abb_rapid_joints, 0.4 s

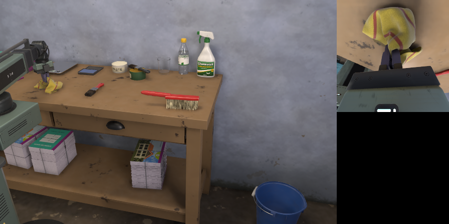R joints -15 65 62 0 -90 -45, 558 139 930, 0 0 -100, 87 -50 0, 3. Torso joints 643. Base. Camera -808 -958 1525, 86 24 -45, 27 -96 -2
MoveAbsJ [-15.3,65.1,62.1,-0.1,-90.1,-44.7], vmax, fine, tool0;
g_MoveTo 2.6;
Set_torso [642.6];
Set_base [0.0,0.0,0.0];

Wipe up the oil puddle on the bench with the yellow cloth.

g_MoveTo 5.2;
Set_torso [608.7];
